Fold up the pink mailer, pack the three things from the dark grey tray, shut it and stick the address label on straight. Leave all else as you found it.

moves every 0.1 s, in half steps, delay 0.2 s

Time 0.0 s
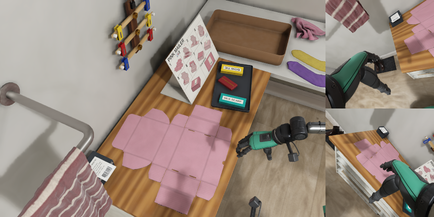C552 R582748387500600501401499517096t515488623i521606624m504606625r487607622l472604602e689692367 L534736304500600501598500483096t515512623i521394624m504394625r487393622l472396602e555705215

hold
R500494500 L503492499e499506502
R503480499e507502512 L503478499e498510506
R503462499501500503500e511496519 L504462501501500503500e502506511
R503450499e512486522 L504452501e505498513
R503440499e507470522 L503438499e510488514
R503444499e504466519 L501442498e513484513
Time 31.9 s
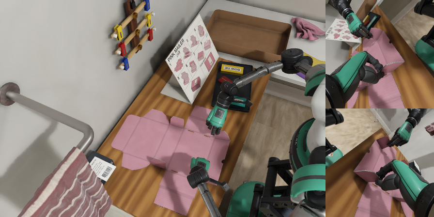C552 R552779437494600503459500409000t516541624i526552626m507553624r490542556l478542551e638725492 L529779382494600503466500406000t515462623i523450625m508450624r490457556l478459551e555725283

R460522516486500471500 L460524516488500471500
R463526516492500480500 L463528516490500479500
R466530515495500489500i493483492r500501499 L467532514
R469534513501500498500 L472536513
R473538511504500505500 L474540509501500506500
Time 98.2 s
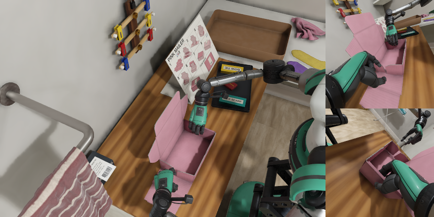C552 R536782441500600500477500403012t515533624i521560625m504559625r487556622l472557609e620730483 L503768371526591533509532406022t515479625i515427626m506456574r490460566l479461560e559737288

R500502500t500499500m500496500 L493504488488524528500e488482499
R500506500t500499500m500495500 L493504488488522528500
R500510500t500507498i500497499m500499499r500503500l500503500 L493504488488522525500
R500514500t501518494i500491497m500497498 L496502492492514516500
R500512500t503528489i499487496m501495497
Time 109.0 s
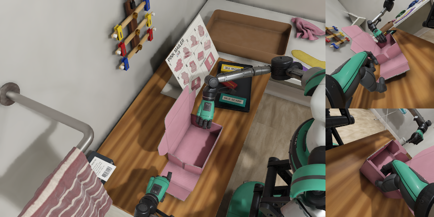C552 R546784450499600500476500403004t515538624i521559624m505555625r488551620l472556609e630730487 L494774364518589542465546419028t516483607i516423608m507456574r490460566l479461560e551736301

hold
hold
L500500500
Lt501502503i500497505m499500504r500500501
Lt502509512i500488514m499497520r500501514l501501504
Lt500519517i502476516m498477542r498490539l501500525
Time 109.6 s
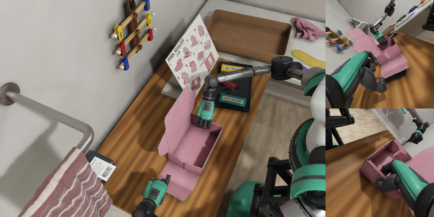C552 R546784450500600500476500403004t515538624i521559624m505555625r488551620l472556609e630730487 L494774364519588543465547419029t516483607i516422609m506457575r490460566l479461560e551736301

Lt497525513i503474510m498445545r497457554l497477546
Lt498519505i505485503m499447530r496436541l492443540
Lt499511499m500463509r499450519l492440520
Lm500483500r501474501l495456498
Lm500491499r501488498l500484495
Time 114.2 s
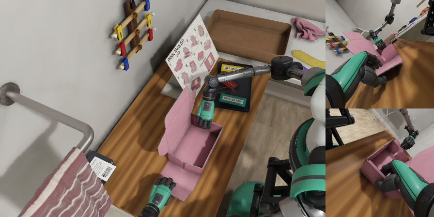C552 R546784450500600500476500403004t515538624i521559624m504555625r488551620l472556609e630730487 L500786368528579555465561429034t515477624i521429626m504429625r488428622l472426609e551740311

Lt500496500i500505500m500504500r500504500l500504500
Lt500495500i500506500m500505500r500505500l500505500
Li500506500r500505500l500505500
Lt500495500i500506500m500505500r500505500l500505500
Lt500496500i500506500m500505500r500505500l500505500
Lt500496500i500506500m500505500r500505500l501505500
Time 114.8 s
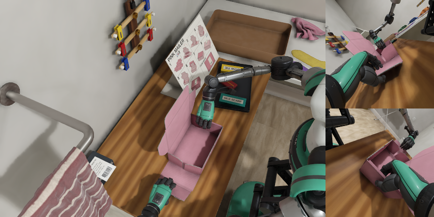C552 R546784450500600500476500403004t515538624i521559624m504555625r488551620l472556609e630730487 L500786368528579555465561429024t515473624i521435626m504434625r488433622l472431609e551739311

Lt500496500i500506500m500505500r500506500l501505500
Lt500495500i500506500m500505500r500506500l500505500
Lt500495500i500507500m500505500r500506500l500505500
Lt499495500i500507500m500505500r500506500l500505500
Lt499495500m500505500r500506500l500505500
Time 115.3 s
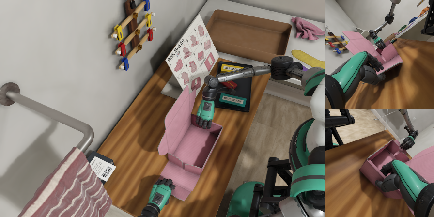C552 R546784450500600500476500403004t515538624i521559624m504555625r488551620l472556609e630730487 L500786368528579555465561429009t516467625i521444626m504441625r488442622l472439609e551739311

Lt500498500m500505500r500505500l500505500
Lt500496499i500504499m500500499r500505500l500506500
Lt501485495i499509497m500502499r500506500l500507500
Lt503475489i499514494m500504497
Lt503470486i498517492m500506497r501506497
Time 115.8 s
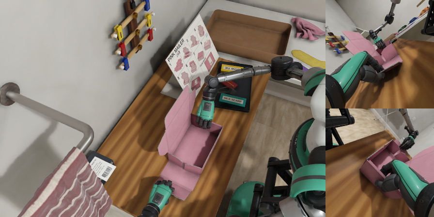C552 R546784450499600500476500403004t515538624i521559624m504555625r488551620l472556609e630730487 L500786368528579555465561429002t515465625i521449626m504447625r487449622l472447609e551739311

L498500499500500500500r502508496
Rt500522491i499486494m500495498 Li496517492
Lr501507497
L498500499
Lt503472487
hold
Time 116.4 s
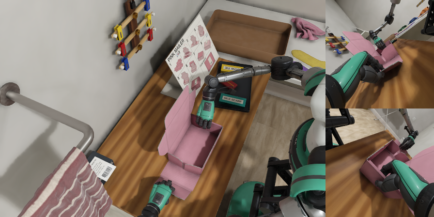C552 R546784449499600500476500403004t515538624i520558624m504555625r488551620l472556609e630730487 L500786368528579555464562430000t515462624i523450626m504449624r486450623l472451609e551740311

hold
Lr502508496
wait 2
L499498502
L505488511494500501500
L510480521489500505500
L514474529482500509500e513504458
L516472530475498512500m501503499l501502499e512498457
L518472531469498513500e507492464
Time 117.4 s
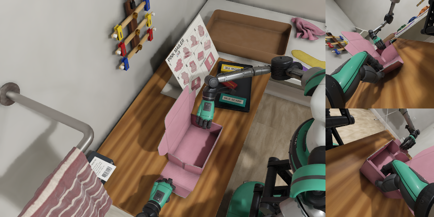C552 R546784449500600500476500403004t515538624i520558624m504555625r488551620l472556609e630730487 L501784370527581552463559428000t515463624i522451625m504449624r486450622l472451609e553741308

L518472531468498515500
L518476534468500515500
L518478534470498516500i497515493m500502499r503509496
L515482534470498516500
L515482534470498516500
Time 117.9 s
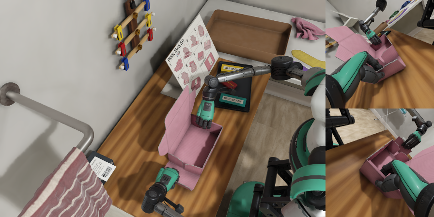C552 R546784449500600500476500403004t515538624i520558624m504555625r488551620l472556609e630729487 L505777377514595527456530415000t515463624i522452625m505450624r486450622l472449610e553738300

L516482537468498515500
L518482538468498515500i499514494r501507496l502504498
L518484541470498516500
L520484542470498516500
L524484550468498515500i502512495m500501499
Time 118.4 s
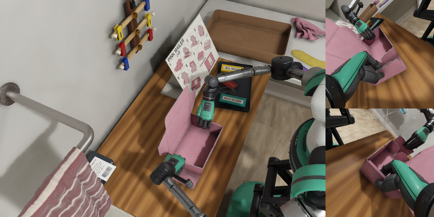C552 R546784449500600500476500403004t515538624i520558624m504555625r488551620l472556609e630729487 L508773383501600502454502411000t515464624i520452625m505450624r488451623l472448610e550734303

L527482557467498517500
L529482561470498516500
L532484563476500515500i496512495m500503499r501505497l501503499
L532484563483500510500
L530488556488500507500
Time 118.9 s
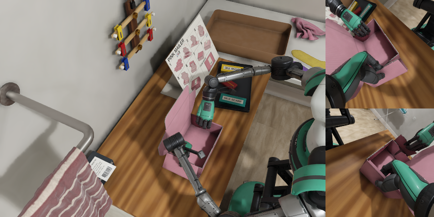C552 R546784449500600500476500403004t515538624i520558624m504555625r488551620l472556609e630729487 L514767394486594470457467416000t515466625i525453625m505451623r488452622l473449609e544729319

L518494534
L507502514t504468486i494512494m500501499l501504499
hold
hold
Li499511495m500503498l502506498
